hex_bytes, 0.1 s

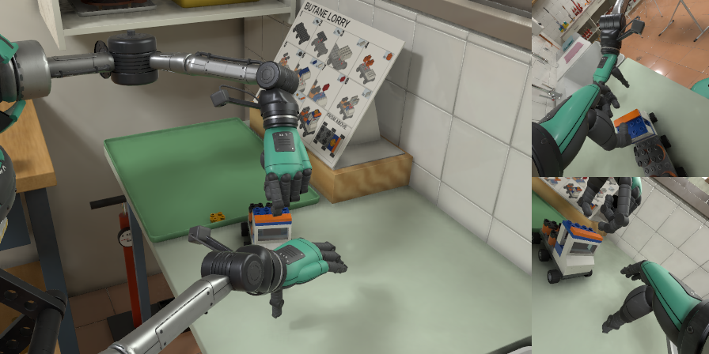R 64 610 726, 21 92 32, 68 -38 63, 96, tips 15 -12 123, 21 106 124, 4 106 125, -13 107 122, -28 104 102. L 19 535 838, -4 100 -2, -17 1 99, 19, tips 17 -23 107, 18 -70 108, 6 -44 69, -10 -41 62, -22 -40 55. Base. Camera 674, 1 49 87, 100 -1 0

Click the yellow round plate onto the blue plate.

80080080080080080000080080080080080080080080080080080080080080080082887F7EE8197F76C0CFF80080080080080080080080580C80080080080280A812800800800
